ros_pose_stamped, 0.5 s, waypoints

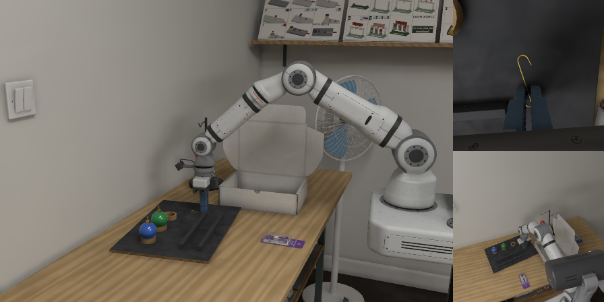R 700 53 21, 0 0 -100, 6 -100 0, 6. Base. Camera 174 1505 612, 29 -93 -25, -96 -30 1
pose: {position: {x: 0.6997, y: 0.0531, z: 0.0209}, orientation: {x: 1.000, y: 0.030, z: -0.001, w: 0.001}}
gripper: {position: 0.0059}
base: {forward: 0.0000, left: 0.0000, turn_left: 0.000}

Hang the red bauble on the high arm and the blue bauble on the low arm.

pose: {position: {x: 0.6825, y: 0.0549, z: 0.0196}, orientation: {x: 1.000, y: 0.030, z: -0.002, w: 0.001}}
gripper: {position: 0.0080}
